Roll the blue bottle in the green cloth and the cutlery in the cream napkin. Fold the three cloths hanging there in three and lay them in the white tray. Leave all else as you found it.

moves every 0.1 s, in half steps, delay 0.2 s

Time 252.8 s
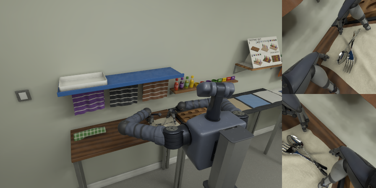C527 R569735584500600496450504587096t516487623i521605624m504607626r487607621l473601604e659669553 L521735567503600498481498402096t515512623i524394624m506394625r490460566l478461559e474673476

Rm500500499 Lm498499500
hold
Lm498499500
hold
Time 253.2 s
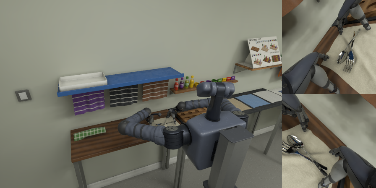C527 R569735584500600496450504587096t516487623i521605624m504607625r487607621l473601604e659669553 L521735567503600498481498402096t515512623i524394624m506394626r490460566l478461559e474673476

Rm500500501
hold
hold
hold
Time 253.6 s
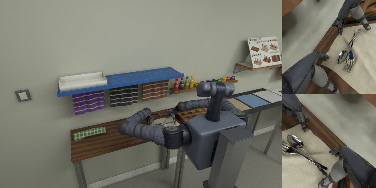C527 R569735584500600496450504587096t516487623i521605624m504607624r487607621l473601604e659669553 L521735567503600497481498402096t515512623i524394624m506394625r490460566l478461559e474673476

hold
Rm501500501
Lm499499501
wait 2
R500500500496500497500m500500501 L498502501
R502492499 L500494500496498500500
R504490503 L501492502496490497500m499500500
